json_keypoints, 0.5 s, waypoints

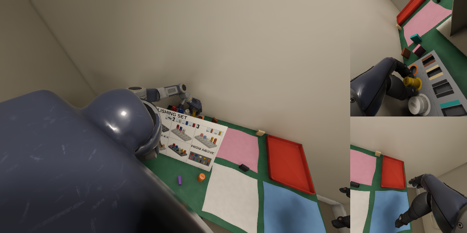R 461 -239 310, 0 0 -100, 100 0 0, 96, tips 15 -12 123, 21 106 124, 4 106 125, -13 107 122, -28 104 102. L 535 408 65, 9 5 -99, -62 79 -2, 18, tips 14 -28 125, 24 -61 126, 6 -61 125, -10 -43 56, -22 -42 51. Base. Head 52 52. Camera 80 60 737, 38 48 -79, 79 -62 0
{"right": {"points": [461.2, -239.2, 429.5, 402.9, -239.1, 309.7, 518.9, -239.1, 309.4], "thumb": [14.9, -12.0, 123.1], "index": [21.1, 105.6, 124.2], "middle": [3.9, 106.3, 125.3], "ring": [-12.5, 106.7, 121.6], "little": [-28.2, 104.4, 102.2]}, "left": {"points": [524.2, 401.8, 184.6, 522.9, 422.6, 64.9, 546.6, 392.5, 65.5], "thumb": [14.5, -27.9, 124.5], "index": [24.0, -61.1, 125.7], "middle": [5.6, -61.2, 124.9], "ring": [-10.1, -43.4, 55.7], "little": [-21.8, -41.8, 50.8]}, "base": [0.0, 0.0, 0.000], "head": [0.906, 0.909]}

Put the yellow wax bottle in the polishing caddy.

{"right": {"points": [461.1, -239.2, 429.6, 402.9, -239.1, 309.7, 518.9, -239.1, 309.5]}, "left": {"points": [523.9, 402.2, 183.7, 519.7, 426.6, 63.8, 549.3, 388.9, 64.7], "thumb": [14.2, -22.7, 124.9], "index": [24.4, -68.1, 126.0], "middle": [5.6, -66.8, 125.2], "ring": [-10.2, -43.7, 55.6], "little": [-21.4, -41.8, 50.8]}}
